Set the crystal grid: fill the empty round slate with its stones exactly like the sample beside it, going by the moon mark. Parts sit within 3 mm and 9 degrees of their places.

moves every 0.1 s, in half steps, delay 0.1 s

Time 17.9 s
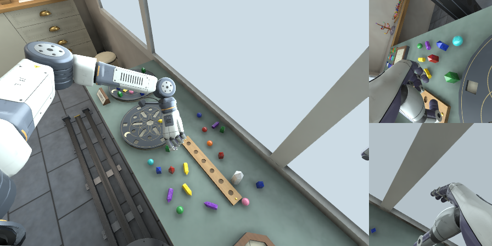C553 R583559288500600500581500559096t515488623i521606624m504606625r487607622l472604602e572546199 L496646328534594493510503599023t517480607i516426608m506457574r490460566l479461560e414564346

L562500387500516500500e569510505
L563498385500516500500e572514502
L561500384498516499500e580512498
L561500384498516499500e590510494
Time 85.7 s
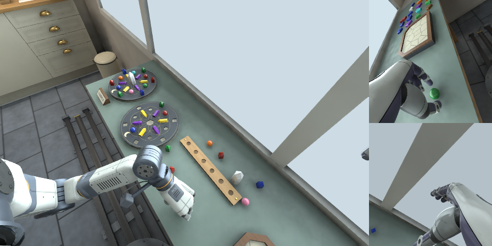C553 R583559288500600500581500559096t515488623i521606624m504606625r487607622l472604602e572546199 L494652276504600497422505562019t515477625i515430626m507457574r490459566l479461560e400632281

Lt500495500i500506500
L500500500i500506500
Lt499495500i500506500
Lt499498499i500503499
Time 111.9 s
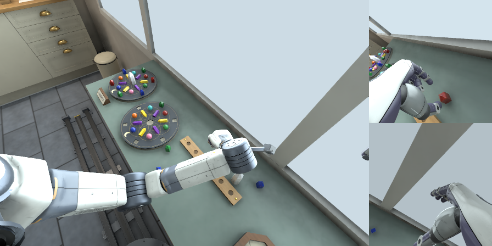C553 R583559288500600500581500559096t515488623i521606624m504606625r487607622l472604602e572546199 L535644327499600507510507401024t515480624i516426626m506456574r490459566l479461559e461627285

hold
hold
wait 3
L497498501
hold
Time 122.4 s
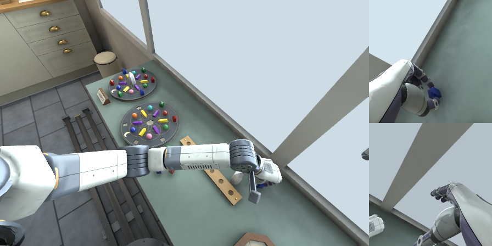C553 R583559288500600500581500559096t515488623i521606624m504606625r487607622l472604602e572546199 L567652297507600500400507503008t515471624i516439626m507456574r490460566l478461560e459619305

L500500500t500496500i500505500
Lt500496500i500505500
Li501504499l501500499
Lt501495498i501506497m500500497r500500497l501500497
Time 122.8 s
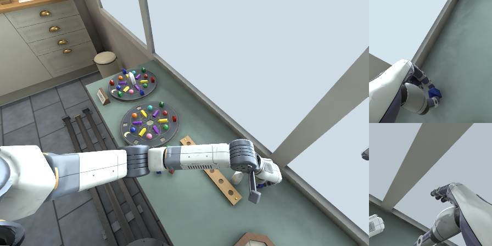C553 R583559288500600500581500559096t515488623i521606624m504606625r487607622l472604602e572546199 L567651297507600500400507503006t515470625i516441626m507456574r490460566l479461559e459619305

L500496500
L500488500t501492498i501508498m500500497
L500472500m500500497r500500497l500500498
L500456500
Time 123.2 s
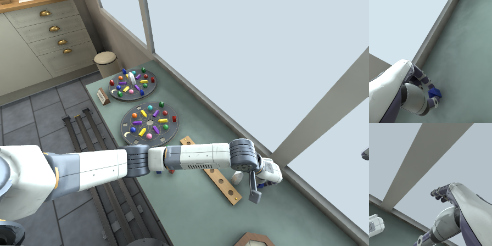C553 R583559288500600500581500559096t515488623i521606624m504606625r487607622l472604602e572546199 L567649297507600500400507503006t515469624i516441626m507456570r491460563l479461557e459619305

L495444502500498500500m500500497r500500497l500499498
L485438507500496500500
L466434517500492500500
L444434530500488500500t500492498m500500498r499499499l500499499
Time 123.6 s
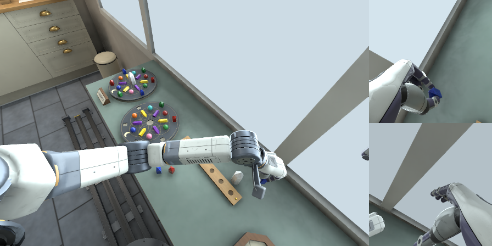C553 R584559288500600500581500559096t515488623i521606624m504606625r487607622l472604602e572546199 L564637298507600500400507500006t515469625i516441626m507456568r491460560l479460555e459617309

L419444544500484500500
L398456553500480500500
L385472559499478502500
L381486559499476502500
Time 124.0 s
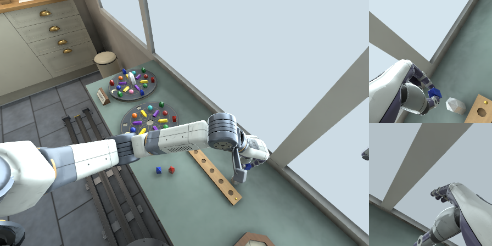C553 R583559288500600500581500559096t515488623i521606624m504606625r487607622l472604602e572546199 L545627308507600501401507487006t515469625i516441626m507456566r490459559l478460554e444617316

L383496560499476502500
L380500561499476502500
L380506563499476502500
L380516561500476500500
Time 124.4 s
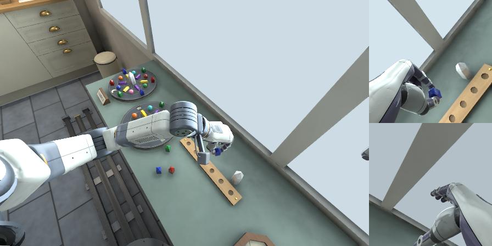C553 R583559288500600500581500559096t515488623i521606624m504606625r487607622l472604602e572546199 L521627321507600502405507471006t515469625i516441626m507456566r490459559l478460554e420617319

L382528562500476500500
L382538562499476502500
L383546560499476502500
L383552560499476502500
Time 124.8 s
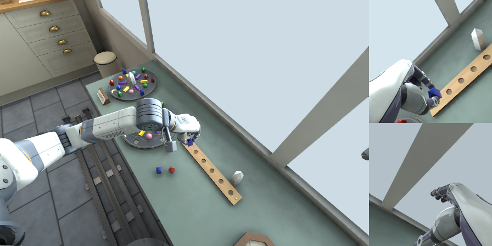C553 R583559288500600500581500559096t515488623i521606624m504606625r487607622l472604602e572546199 L494635335506600503412507453006t515469625i516441626m507456566r490459559l478460554e393610317

L393552556502478501500
L404550549502482501500
L428540537502486501500
L452530525499490502500
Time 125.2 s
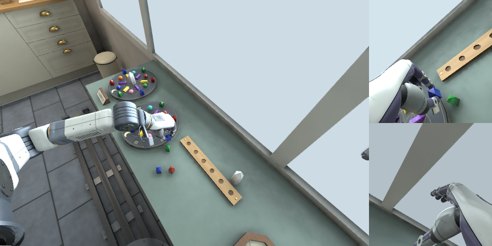C553 R583559288500600500581500559096t515488623i521606624m504606625r487607622l472604602e572546199 L478643343506600504417507444006t515469624i516441626m507456566r490459559l478460554e375604309

L473518513
hold
hold
hold
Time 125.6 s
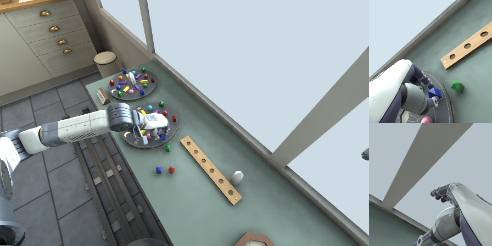C553 R583559288500600500581500559096t515488623i521606624m504606625r487607622l472604602e572546199 L475646345505600503419506442006t515469624i516441626m507456566r490459559l478460554e372603307

L502502501502496501500
L501504503502492501500
L502506501
L500506500
L500508500
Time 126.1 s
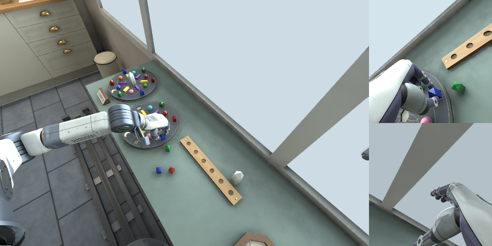C553 R583559288500600500581500559096t515488623i521606624m504606625r487607622l472604602e572546199 L475647345505600504421507439006t515469624i516441626m507456566r490459559l478460554e373605306

L500508500
L500506500
L500504500
Lt502492498r500499500
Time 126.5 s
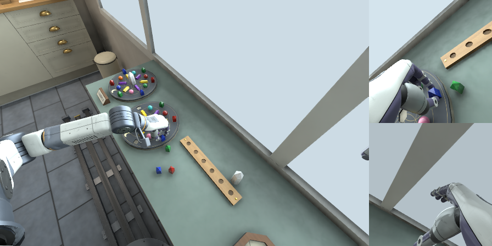C553 R583559288500600500581500559096t515488623i521606624m504606625r487607622l472604602e572546199 L475648345505600504421507439006t515469624i516441626m507456566r490459559l478460554e373605305

hold
hold
L500498500t500496499i500504499
Lt499500500i500501500r500501500
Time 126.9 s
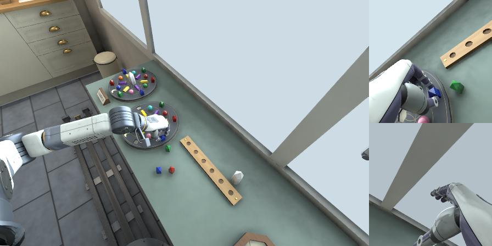C553 R583559288500600500581500559096t515488623i521606624m504606625r487607622l472604602e572546199 L475648345505600504421507439006t515469625i516441626m507456566r490458559l478460554e373605305

L500496500t500502500i500498500
L500494500t500504500i500496500
L500490500t500510499i499487499m500500502r500500502l500500501
L500486500t500512499i499485499m500502504r500501503l501501503
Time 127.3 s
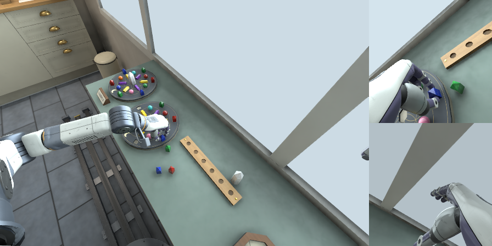C553 R583559288500600500581500559096t515488623i521606624m504606625r487607622l472604602e572546199 L475647345505600504421507439010t515472625i516438626m507456566r490459559l478460554e373605306

L503474497t500507500i499489500m500501504r500502503l500501504
L509466493500498500500i500496500m500501504r500501503l501501504
L527468480501492498500m499499504l500500502
L542480463500486500500t500499500r500500502l500500502
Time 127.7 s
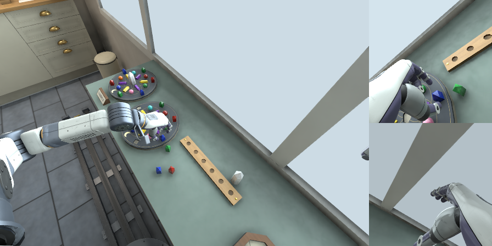C553 R583559288500600500581500559096t515488623i521606624m504606625r487607622l472604602e572546199 L476642344505600505421507439025t515481624i515426626m507457571r490461563l479461558e375605307

L557492436500478500500r500500502l500500501
L559498413500470500500m500500501
L543500392500466500500m500500501r500499501
L519502388500468500500r500499501
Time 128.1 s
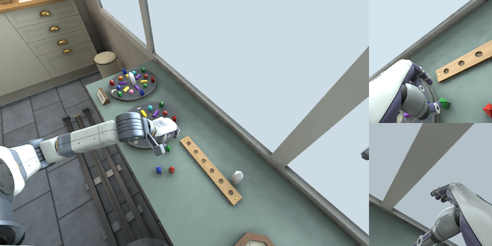C553 R584559289500600500581500559096t515488623i521606624m504606625r487607622l472604602e572546199 L487640328504600506435507424024t515481624i515426625m506457574r490461565l478461559e390620302

L497508400500474500500
L486514424500480500500
L487518456
L493518480498496499500
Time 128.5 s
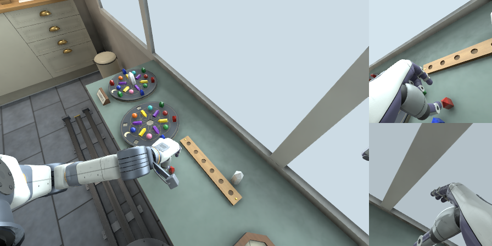C553 R583559288500600500581500559096t515488623i521606624m504606625r487607622l472604602e572546199 L486642312504600506447508416024t515481624i515426625m506457574r490460566l478461559e393627289

L498510495
hold
hold
L499518502t500495500i500505500
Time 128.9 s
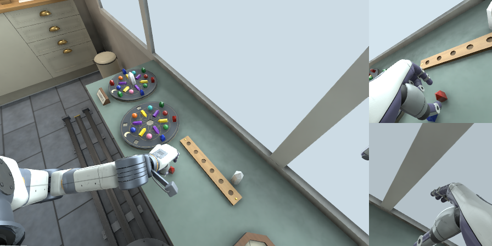C553 R583559288500600500581500559096t515488623i521606624m504606625r487607622l472604602e572546199 L486644311504600506447507415024t515480624i515426625m506457574r490460566l478461559e392627288

L499534502
L500540500t500495500i500505500
L500530500t500496500i500506500
L500520500t500496500i500506500
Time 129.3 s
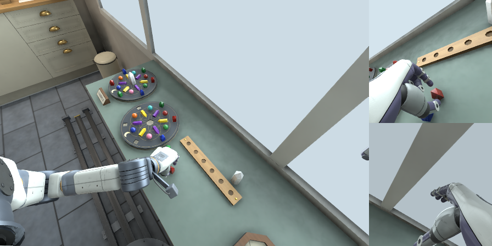C553 R583559288500600500581500559096t515488623i521606624m504606625r487607622l472604602e572546199 L486651311504600506447507415015t515475624i515432626m506457574r490460566l478461559e390627287

L500510500t500496500i500506500
Lt500496500i500506500
Lt500496500i500506500
Lt500496500i501506500
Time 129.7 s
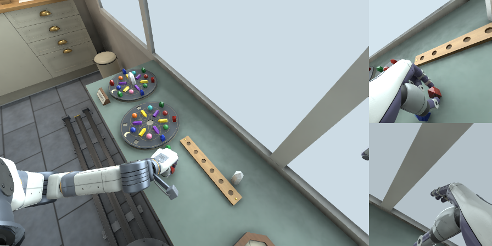C553 R583559288500600500581500559096t515488623i521606624m504606625r487607622l472604602e572546199 L485652311504600506447507415008t515471624i515439626m506456574r490460566l478461559e389627286

Lt500496500i501507500
Lt500498499i500504499
Lt501494498i501507497m500500498r500500498l501500498
Lm500500497r500500497
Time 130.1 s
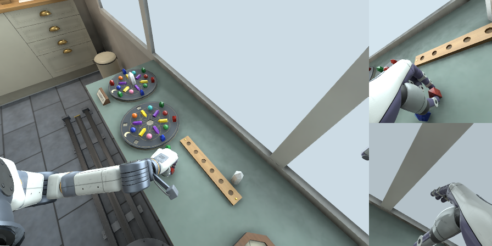C553 R583559288500600500581500559096t515488623i521606624m504606625r487607622l472604602e572546199 L485652311504600506447507415006t515470624i516442626m506456574r490460566l479461559e389627286

L500496506500498500500t501491498i501507498l501500497
L499486519500496500500m500500497r500500497
L495470541500492500500m500500497r500500497l500500498
L490456565500488500500
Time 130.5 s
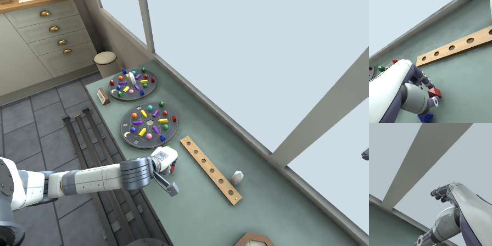C553 R583559288500600500581500559096t515488623i521606624m504606625r487607622l472604602e572546199 L485648316504600506450507413006t515469624i516441626m506456570r490460562l479461556e390627288

L483444590500482500500i501508498m500500497r500499498l500499498
L473440605500478500500e514484553
L462444610502476501500e506478552
L453454606502474501500m500500499r500499498e497478542
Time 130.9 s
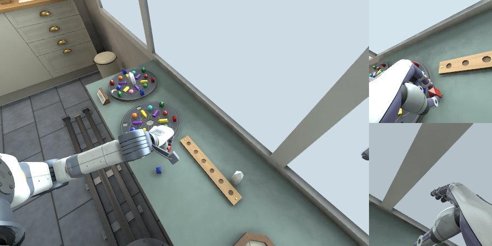C553 R583559289500600500581500559096t515488623i521606624m504606625r487607622l472604602e572546199 L479637337503600507464507407006t515469624i516441626m506456567r490459560l479460554e393624297

L442468596500474500500
L433482586500474500500
L424494576500474500500
L417498567502474501500
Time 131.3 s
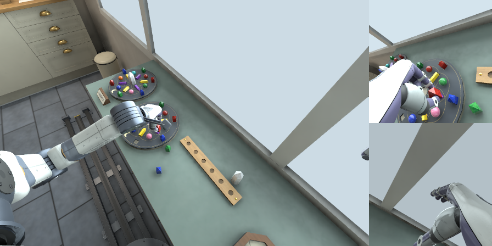C553 R583559288500600500581500559096t515488623i521606624m504606625r487607622l472604602e572546199 L465633354502600506481507402006t515469624i516441626m506456567r490458559l479460554e389620300

L408504557502474501500
L398512549502474501500
L392524536500474500500e449488453
L391534527499476502500
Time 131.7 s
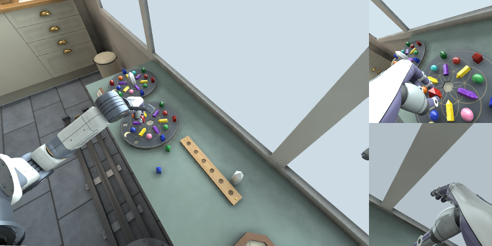C553 R583559288500600500581500559096t515488623i521606624m504606625r487607622l472604602e572546199 L447636363501600507497507400006t515469624i516441626m506456567r490458559l479460554e379618293

L401540518499478502500
L418542512502484501500
L445538505502490501500
L470528499502494501500
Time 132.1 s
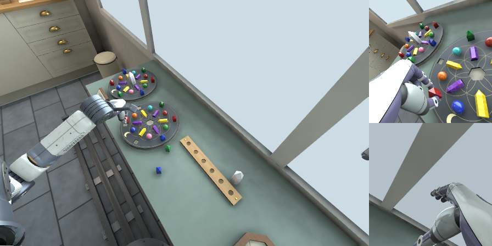C553 R583559288500600500581500559096t515488623i521606624m504606625r487607622l472604602e572546199 L430644365500600507509507401006t515469624i516441626m506456567r490458559l479460554e373617282

L489516500
hold
L500502500
hold
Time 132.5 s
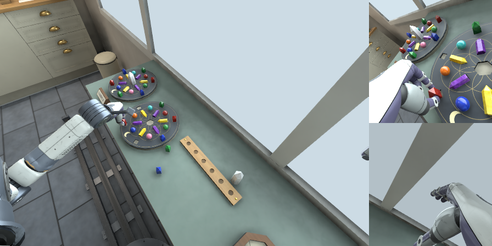C553 R583559288500600500581500559096t515488623i521606624m504606625r487607622l472604602e572546199 L429646365500600508510508401006t515469624i516441626m506456567r490458559l479460554e373618280

hold
L501500503
L502500505500498500500
L500502504
L499504502
L500506500
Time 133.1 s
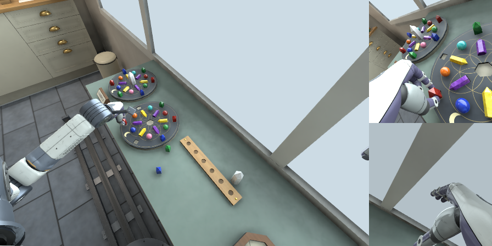C553 R583559289500600500581500559096t515488623i521606624m504606625r487607622l472604602e572546199 L429646366500600508511508401006t515469624i516441626m506456567r490458559l479460554e373618281

L500508500
L500508500
L500508500
hold
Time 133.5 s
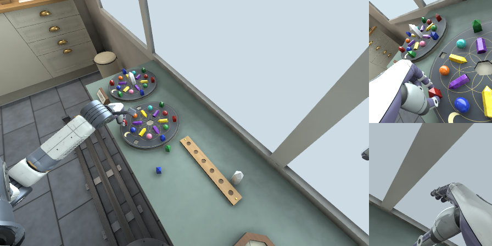C553 R583559288500600500581500559096t515488623i521606624m504606625r487607622l472604602e572546199 L429648366500600507511507401006t515469624i516441626m506456567r490458559l479460554e374618280

L500504500
hold
hold
hold
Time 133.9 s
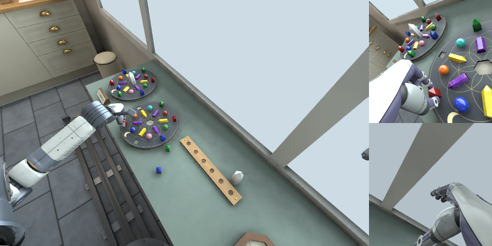C553 R583559288500600500581500559096t515488623i521606624m504606625r487607622l472604602e572546199 L429648366500600508511508401006t515469624i516442626m506456567r490458559l479460554e374618280

Lt500496500i501504499
L500498500t500501500i500501500
L500496500t500502500i500498500
L500494500t500504500i499496500
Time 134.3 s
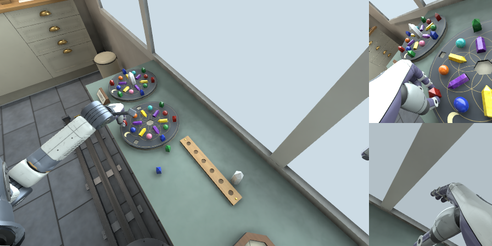C553 R583559288500600500581500559096t515488623i521606624m504606625r487607622l472604602e572546199 L429648366500600507511507401008t515471625i516441626m506456567r490458559l479460554e374618280

L502490501t500510499i499486499m500500502r500500502l500500501
L503482499t500512500i499484499m500501503r500501504l500500502
L511468494500502500500t500506500i500489499m500501505r500501504e496490516
L523458485499506502500m500500505r500501505l500500502
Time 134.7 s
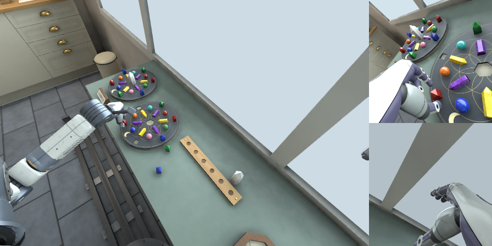C553 R583559288500600500581500559096t515488623i521606624m504606625r487607622l472604602e572546199 L430643365500600508510508401025t515481625i515426625m506457571r491459562l479460556e373618281

L547454471500510500500r500501503
L570462458498514499500l500500502
L594474444498518499500m500500501r499500501
L611488433499522502500m500500501l500501503e540516537
